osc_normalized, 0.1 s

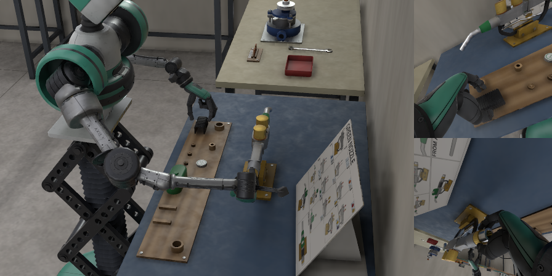R 531 -137 932, -6 100 -1, -13 -2 -99, 28, tips 10 27 123, 25 68 125, 6 71 125, -10 42 56, -22 42 51. L 267 316 856, 3 -23 -97, -100 -6 -1, 52, tips 15 -13 124, 24 -80 125, 6 -80 125, -10 -40 66, -22 -40 59. Base. Camera 731 -1568 1969, -19 83 -53, 98 21 -3

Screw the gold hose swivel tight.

[0.003, 0.001, -0.003, -0.004, 0.069, -0.011, 0.73, 0.014, 0.005, -0.002, 0.000, 0.000, 0.000, 0.000, 0.000, 0.000, 0.000, 0.000, 0.000, 0.000, 0.000, 0.000, 0.000, 0.000, 0.000, 0.000, 0.000, 0.000, -0.09, 0.000, 0.000, 0.000, 0.000, 0.000, 0.000, 0.000, 0.000, 0.000, 0.000, 0.000, 0.000, 0.000, 0.000, 0.000, 0.000, 0.000, 0.000]
